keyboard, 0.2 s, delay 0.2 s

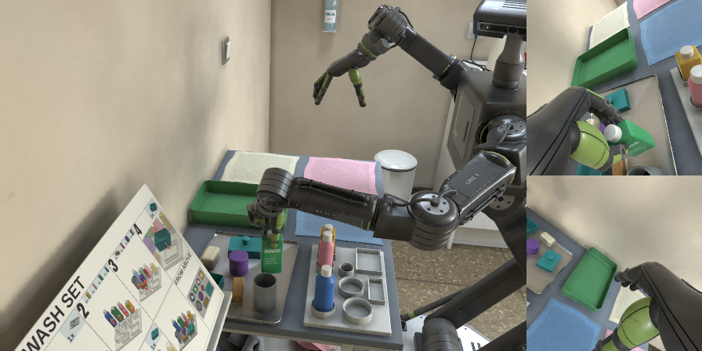R 207 425 1210, 0 100 0, -99 0 17, 96, tips 15 -12 123, 21 106 124, 4 106 125, -13 107 122, -28 104 102. L 26 665 929, 1 100 -1, 18 -1 -98, 23, tips 15 -27 125, 24 -64 126, 7 -65 125, -10 -43 56, -22 -41 51. Base. Camera 818, 0 47 88, 100 -1 0

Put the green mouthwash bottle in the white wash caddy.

L> d7 q8 x15
